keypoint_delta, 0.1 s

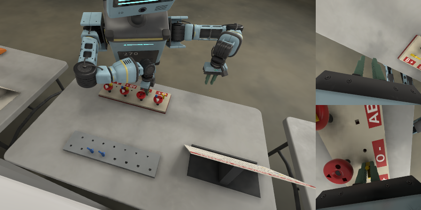R -29 747 686, 0 100 0, 28 0 96, 11. L 331 606 657, 1 100 0, -100 1 3, 21. Base. Camera 788, 4 79 62, 100 -6 0

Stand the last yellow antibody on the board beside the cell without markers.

R500500500496500486504500514 B500500500
